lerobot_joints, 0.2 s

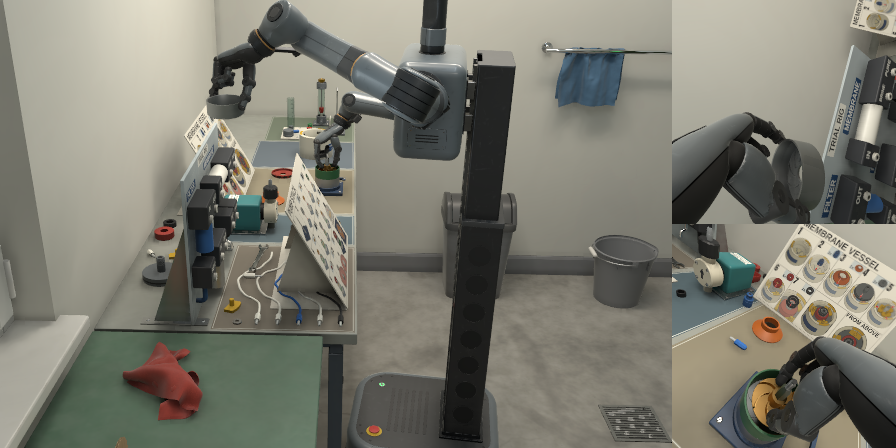R joints -24 40 19 113 67 -68 -23, 392 -445 97, -9 14 -99, 95 31 -4, 17, tips 17 22 124, 25 69 124, 6 44 75, -13 40 67. L joints -43 104 69 132 81 -69 20, 491 338 515, 22 36 -90, -92 38 -7, 51, tips 17 -2 124, 28 -95 125, 6 -45 63, -14 -43 56. Torso joints 754. Base. Camera -4 1917 949, 14 -90 -41, -99 -16 1
{"right_j1.pos": -24.0, "right_j2.pos": 40.0, "right_j3.pos": 18.9, "right_j4.pos": 113.1, "right_j5.pos": 67.0, "right_j6.pos": -68.2, "right_j7.pos": -22.7, "right_grip.pos": 18, "right_thumb_x.pos": 16.7, "right_thumb_y.pos": 22.3, "right_thumb_z.pos": 123.5, "right_index_x.pos": 25.5, "right_index_y.pos": 68.5, "right_index_z.pos": 124.4, "right_middle_x.pos": 5.6, "right_middle_y.pos": 43.9, "right_middle_z.pos": 74.7, "right_ring_x.pos": -13.1, "right_ring_y.pos": 40.4, "right_ring_z.pos": 66.5, "left_j1.pos": -43.5, "left_j2.pos": 104.0, "left_j3.pos": 69.0, "left_j4.pos": 131.5, "left_j5.pos": 81.4, "left_j6.pos": -68.6, "left_j7.pos": 19.6, "left_grip.pos": 53, "left_thumb_x.pos": 16.6, "left_thumb_y.pos": -1.9, "left_thumb_z.pos": 123.8, "left_index_x.pos": 27.9, "left_index_y.pos": -94.6, "left_index_z.pos": 125.1, "left_middle_x.pos": 5.6, "left_middle_y.pos": -44.8, "left_middle_z.pos": 63.1, "left_ring_x.pos": -13.5, "left_ring_y.pos": -42.7, "left_ring_z.pos": 56.5, "t1.pos": 753.6, "forward.pos": 0.0, "left.pos": 0.0, "turn_left.pos": 0.0}

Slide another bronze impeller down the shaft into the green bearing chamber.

{"right_j1.pos": -23.8, "right_j2.pos": 39.6, "right_j3.pos": 17.9, "right_j4.pos": 111.8, "right_j5.pos": 66.5, "right_j6.pos": -67.4, "right_j7.pos": -23.6, "right_grip.pos": 18, "right_thumb_x.pos": 16.5, "right_thumb_y.pos": 22.7, "right_thumb_z.pos": 123.8, "right_index_x.pos": 25.1, "right_index_y.pos": 69.8, "right_index_z.pos": 125.5, "right_middle_x.pos": 5.6, "right_middle_y.pos": 43.9, "right_middle_z.pos": 74.8, "right_ring_x.pos": -13.2, "right_ring_y.pos": 40.2, "right_ring_z.pos": 66.4, "left_j1.pos": -43.4, "left_j2.pos": 104.4, "left_j3.pos": 69.1, "left_j4.pos": 131.3, "left_j5.pos": 81.6, "left_j6.pos": -68.7, "left_j7.pos": 19.8, "left_grip.pos": 38, "left_thumb_x.pos": 19.2, "left_thumb_y.pos": -25.4, "left_thumb_z.pos": 123.4, "left_index_x.pos": 26.1, "left_index_y.pos": -72.6, "left_index_z.pos": 125.3, "left_middle_x.pos": 5.6, "left_middle_y.pos": -44.8, "left_middle_z.pos": 63.1, "left_ring_x.pos": -13.4, "left_ring_y.pos": -42.8, "left_ring_z.pos": 56.4, "t1.pos": 753.2, "forward.pos": 0.0, "left.pos": 0.0, "turn_left.pos": 0.0}
